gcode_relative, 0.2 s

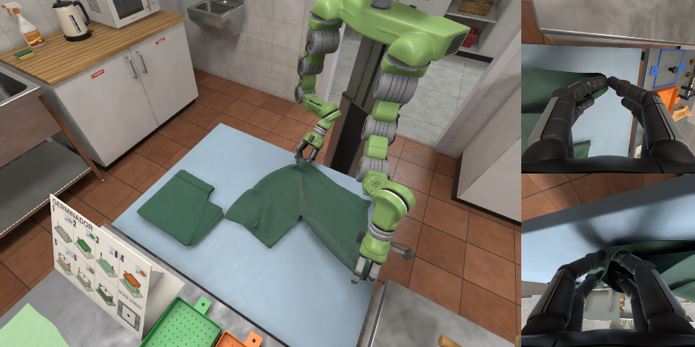R 299 46 852, 65 18 -74, -27 96 0, 0, tips 18 -8 148, 18 6 148, -18 6 148, -18 -9 148. L 496 595 998, 32 30 -90, 80 43 43, 0, tips 18 5 144, 18 -10 144, -18 -30 147, -18 30 147. Base. Camera 881 665 1764, -32 -55 -77, -87 50 1

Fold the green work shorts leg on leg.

T1 G91 G1 X0.1 Y0.3 Z-0.1
T2 G91 G1 X0.7 Y7.3 Z-18.4 A-1.1 B1.5 C0.1 S0.0
